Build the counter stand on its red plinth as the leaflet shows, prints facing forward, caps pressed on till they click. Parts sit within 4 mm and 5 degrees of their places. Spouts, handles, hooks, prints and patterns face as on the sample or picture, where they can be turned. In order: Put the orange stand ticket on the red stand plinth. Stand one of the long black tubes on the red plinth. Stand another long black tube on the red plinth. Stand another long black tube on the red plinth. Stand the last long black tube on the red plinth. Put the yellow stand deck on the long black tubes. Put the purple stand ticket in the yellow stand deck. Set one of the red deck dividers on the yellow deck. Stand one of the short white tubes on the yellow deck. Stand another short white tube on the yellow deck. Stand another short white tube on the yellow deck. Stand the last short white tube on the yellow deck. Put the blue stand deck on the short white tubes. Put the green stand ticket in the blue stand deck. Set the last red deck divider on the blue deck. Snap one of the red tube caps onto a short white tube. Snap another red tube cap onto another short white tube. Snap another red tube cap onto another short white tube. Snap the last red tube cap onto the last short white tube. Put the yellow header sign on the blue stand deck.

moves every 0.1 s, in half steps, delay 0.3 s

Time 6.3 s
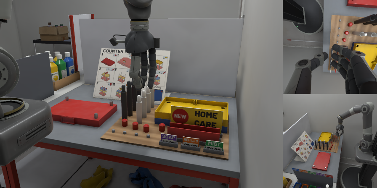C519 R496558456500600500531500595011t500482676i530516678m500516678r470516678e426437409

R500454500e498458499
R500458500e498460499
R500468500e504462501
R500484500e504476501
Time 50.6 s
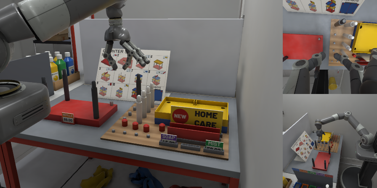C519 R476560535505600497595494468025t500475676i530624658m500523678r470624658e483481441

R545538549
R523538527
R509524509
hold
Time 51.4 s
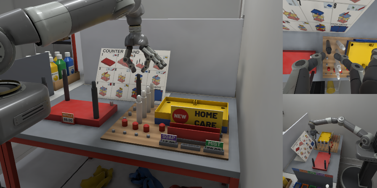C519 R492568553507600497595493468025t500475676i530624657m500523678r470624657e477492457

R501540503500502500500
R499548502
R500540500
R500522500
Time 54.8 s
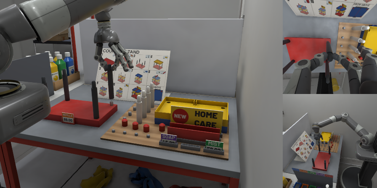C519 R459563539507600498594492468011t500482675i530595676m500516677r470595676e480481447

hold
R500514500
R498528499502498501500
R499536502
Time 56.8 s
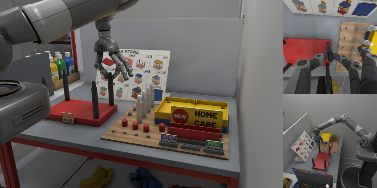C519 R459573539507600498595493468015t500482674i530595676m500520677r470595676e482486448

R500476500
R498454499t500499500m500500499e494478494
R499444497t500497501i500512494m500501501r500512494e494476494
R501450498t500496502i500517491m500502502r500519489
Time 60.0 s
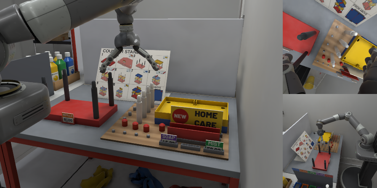C519 R486566527504600499598496518153t500380656i530618660m500617661r470619660e490482430

R557522487500464500500
R557522487500464500500
R557522487499464502500
R554524489499464502500
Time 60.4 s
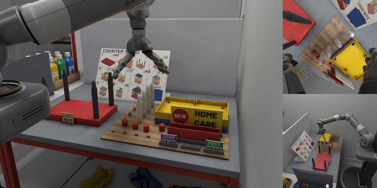C519 R498571524503600499589498545153t500380656i530618660m500617661r470619660e492486427

R552528488500464500500e511524493
R552526488500466500500e510524495
R554528489499466502500e509526499
R554532491499464502500
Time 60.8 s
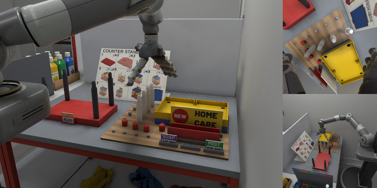C519 R511577521502600499573499568153t500380656i530618660m500617661r470619660e494490426

R552534490502464501500
R550536489502464501500
R554546489500466500500
R556556489500472500500
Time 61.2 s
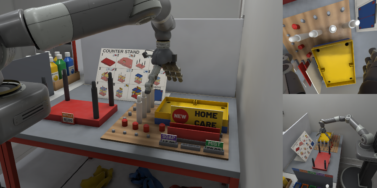C519 R523584519500600500551500586153t500380656i530618660m500617661r470619660e496495426

R540556492500484500500
R520546496501494498500e504534501
R507526498
hold
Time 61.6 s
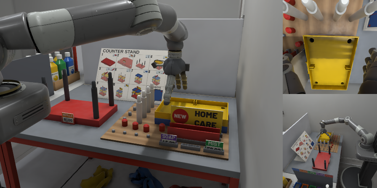C519 R533594517499600499533501594153t500380656i530618660m500617661r470619660e496501428

hold
hold
hold
R520488498
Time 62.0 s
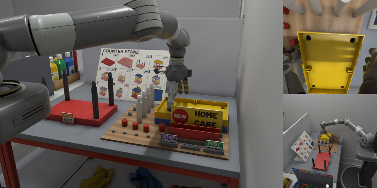C519 R535599516500600500532500595153t500380656i530618660m500617661r470619660e497506429

R537480496502500501500
R532496492
R519518487500502500500
R509516492
R503504499
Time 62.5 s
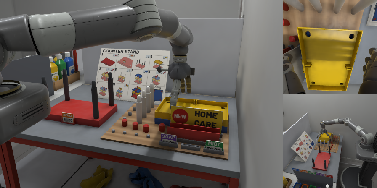C519 R540596516500600500532500595153t500380656i530618660m500617661r470619660e497506429

hold
hold
hold
R500518500
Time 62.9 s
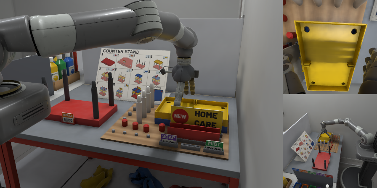C519 R542599514500600500533500594153t500380656i530618660m500617661r470619660e497507429

R500538500
R500544500
R500538500e501526503
R498522499e503520499
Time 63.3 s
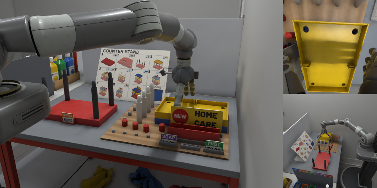C519 R542603514500600500533500594153t500380656i530618660m500617661r470619660e497510430

R498508499
hold
hold
Rt500505504i500495502m500495502r500495502
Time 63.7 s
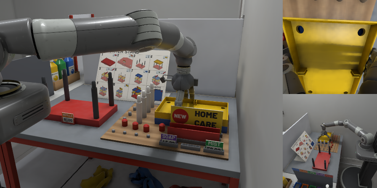C519 R542609514500600500533500594153t500380656i530618660m500617661r470619660e497513430

Rt500505505i500494503m500494503r500494503
Rt500505505i500494503m500494504r500494503
Rt500499499i500495504m500502499r500499500
Rt500503502i500499500m500499500
Rt500513508i500495503m500493504r500495503
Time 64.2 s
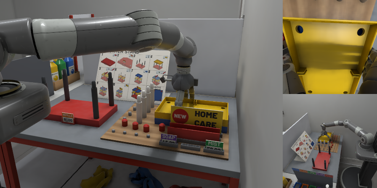C519 R542608514500600500533500594153t500383659i530612663m500613663r470613663e497513430

Rt500525514i500489506m500487507r500489506
Rt500533517i500484509m500483509r500484509
R500498500r500484509
R500482500
R499462502
R496440507
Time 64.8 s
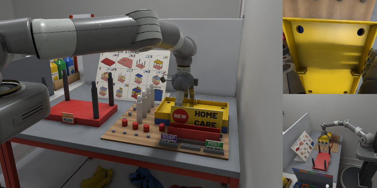C519 R542608514500600500533500594153t500387661i530611664m500611664r470611664e497513430

R487426513
R474412515e495452496
R460406514
R442412508
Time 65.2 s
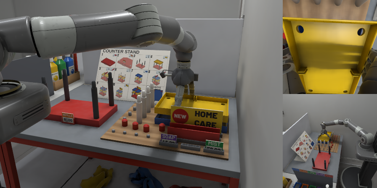C519 R541599515500600500533500594153t500387661i530611664m500611664r470611664e496506430

R427424505
R414438505e492448478
R405448506e493458483
R401458505t500529515m500483509r500484509e490460486
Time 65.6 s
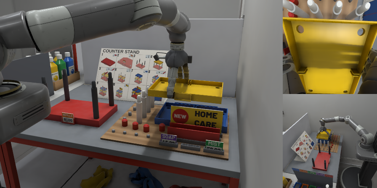C519 R530580518500600501533499594153t500387661i530611664m500611664r470611664e495493426

R401462507e487464494
R400464509e487468500
R398466508498498499500e485470506
R398470508e484472509
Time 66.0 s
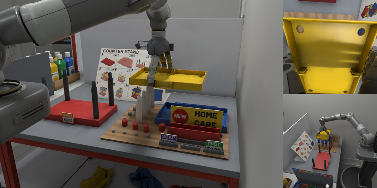C519 R509569519500600501533499594153t500386661i530611664m500611664r470611664e493484422

R398474510e485478514
R397482512e484484522
R394490515t500529514i500484508e484488528
R393492517e482490534
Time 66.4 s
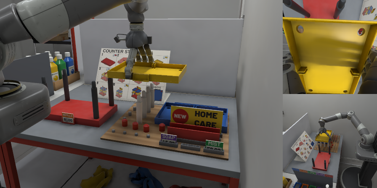C519 R487562521501600500533500595153t500386661i530611664m500610664r470611664e490478424

R395490518e478490539
R397490518e477494543
R396488520e473494548
R396488520e468494551
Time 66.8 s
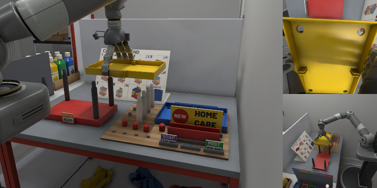C519 R463560525501600500533500595153t500386661i530610664m500610664r470611664e486476431

R396488520e466494552
R396488520e463496555
R396490520501498498500e458498556
R399498519e458504558
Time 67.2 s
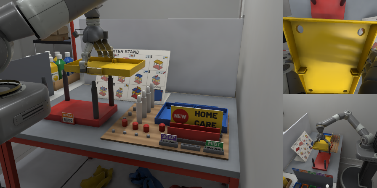C519 R440558529501600500533500595153t500386661i530610664m500610664r470611664e479474442

R405506519500500500500
R435522512
R466530506
R489520501
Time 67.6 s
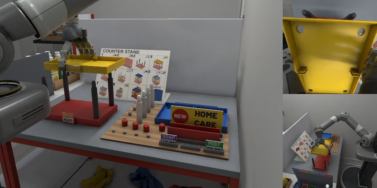C519 R417557534502600500532500595153t500386661i530610664m500610664r470611664e470475455

hold
hold
Rt500528514m500483509
hold
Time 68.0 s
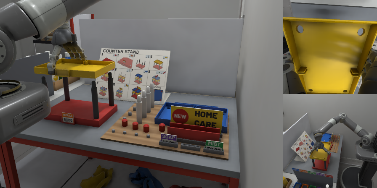C519 R410562535501600500532500595153t500386661i530610664m500610664r470611664e469477458

R500498500
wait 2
R503510499499500497500
R503520499
R503526499499502497500
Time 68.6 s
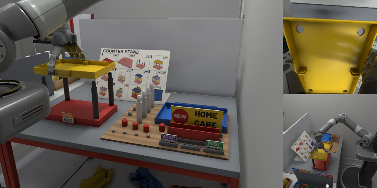C519 R410562535501600500532500595153t500386660i530610664m500610664r470611664e469477458

R501526498e504518506
R500526500501500498500
R500526500
R500524500
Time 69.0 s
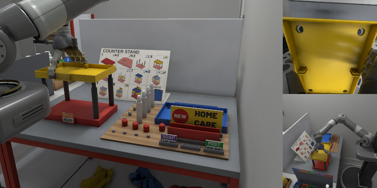C519 R410568535502600499533500594153t500386660i530610664m500610664r470611664e469480459

R501520498
R501512498
hold
hold
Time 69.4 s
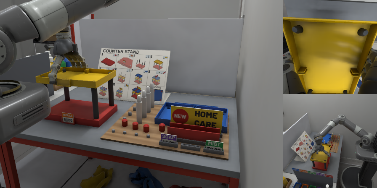C519 R410574535502600500533500594153t500386660i530610664m500610664r470611664e470483460

R500502500t500513508i500492505m500492505r500492504
Rt500499500i500500501m500500501r500500501
Rt500499499i500502499m500502499r500502499
R500502500500500500500t500499498i500503498m500503498r500503498
Rt500500499i500503498m500503498r500503498
hold
Ri500503499
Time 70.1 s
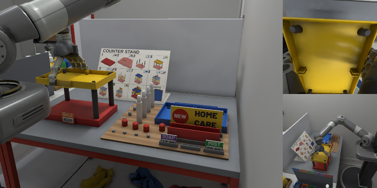C519 R410574535502600500533499594153t500383658i530612663m500613663r470613663e470483460

Ri500502499
R500492500
R500478500
R500460500i500502499m500503498r500502498
R500446500t500499499r500503498e497476491
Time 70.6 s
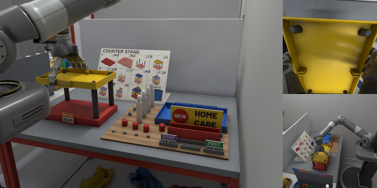C519 R410574535502600500533500594153t500383657i530615662m500614662r470615662e469483460

R501446498t500498499i500502499m500503498
R501460498i500501499
R500476500
hold
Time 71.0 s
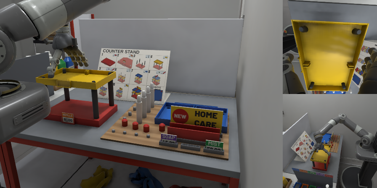C519 R410563535502600500533499594153t500382657i530618661m500616661r470617661e469478458

hold
R500500500m500502498
Ri500502499
Rt500501501i500501500m500501500r500500501
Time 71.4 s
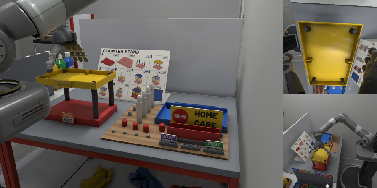C519 R410560535502600500533500594153t500381656i530617661m500616662r470617661e468476458

Rt500507506i500493505m500495504r500493505
Rt500516513i500482512m500485511r500483512
Rt500523517i500479514m500480513r500478514
Rt500521514i500480512m500480512r500480512
Rt500514509
Ri500493504
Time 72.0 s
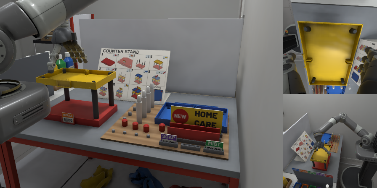C519 R410560535502600500533500594153t500393667i530604671m500604670r470603671e468476458

hold
Rm500499501
R507494492t500510500i500490500m500490500r500491500
R520486479t500513500i500488500m500487500r500487500
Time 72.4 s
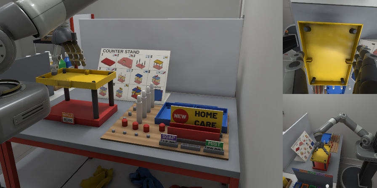C519 R410560535502600500533500594153t500406675i530591678m500591677r470591678e468476458

R538486462t500511500i500489500m500489500r500488500e531490458
R554492444502500501500t500508500i500489500m500489500r500489500e546492437
R566500435503500499500t500507500i500489500m500488500r500488500e551490422
R569504432503500499500t500507500i500489500m500488500r500488500e549490417
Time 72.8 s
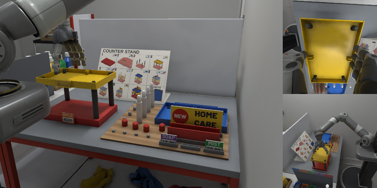C519 R415558531502600500533499594137t500418676i530579678m500579678r470578678e472474452

R570506435503500499500t500507499i500489500m500488500r500488500e546494414
R573506438503500499500t500507499i500489500m500488500r500488500e540494412
R577506441504500499500t500508500i500489500m500488500r500488500e534496410
R580504444504500499500t500509500i500489500m500488500r500488500e530498409
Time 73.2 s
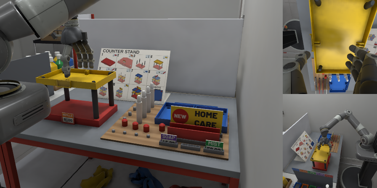C519 R430559516503600503533496594115t500426677i530565678m500564678r470564678e483472434

R581504447503500499500t500510500i500489500m500488500r500488500e525500411
R582504449503500497500t500511500i500488500m500488500r500488500e519502411
R582508449503500497500t500511500i500488500m500488500r500488500e515504412
R579512446503500499500t500511500i500488500m500488500r500488500e510508413
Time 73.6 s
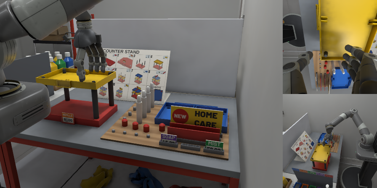C519 R447560503503600507533492594091t500436676i530552678m500549678r470549678e490472413

R577520448504500499500t500510500i500488500m500488500r500488500e508512414
R576528449505500497500t500511500i500487500m500488500r500488500e506516420
R575534447t500512500i500487500m500488500r500488500e504520423
R574536449503500499500t500512500i500487500m500488500r500488500
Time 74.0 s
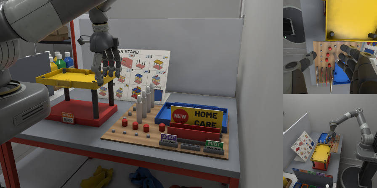C519 R463562493504599510532489594067t500447676i530539678m500537678r470537678e492473398

R572536448505500497500t500512500i500487500m500488500r500489500
R572538448505500497500t500513500i500494500m500494500r500494500
R570538448505500497500t500513500i500495500m500496500r500496500e493526432
R572538448505500497500t500513500e492532434
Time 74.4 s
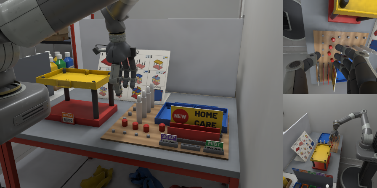C519 R480569482505599513532486594040t500459676i530523679m500522678r470522678e493478380

R572540448504500499500t500513500e490530442
R571540450504500499500t500508497i500495498m500495498r500495498e490530448
R571540450503500497500t500504500i500499500m500499500r500499500e489530450
R570542449503500497500t500506498i500497499m500497499r500497499
